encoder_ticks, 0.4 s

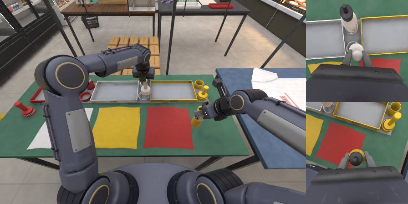R joints -14 -15 -10 129 -17 41 -15, 357 -222 181, 44 20 -88, 40 -91 0, 45. L joints -17 43 10 73 -33 61 29, 588 44 143, 25 -4 -97, -15 -99 0, 31. Torso joints 441. Base. Head 0 52. Camera 47 -1 648, 61 0 -79, 0 -100 0
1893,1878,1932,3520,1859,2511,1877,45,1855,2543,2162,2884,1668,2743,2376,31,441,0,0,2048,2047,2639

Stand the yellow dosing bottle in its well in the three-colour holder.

1893,1877,1932,3519,1859,2512,1878,42,1867,2543,2158,2903,1665,2719,2374,25,441,0,0,2048,2046,2639
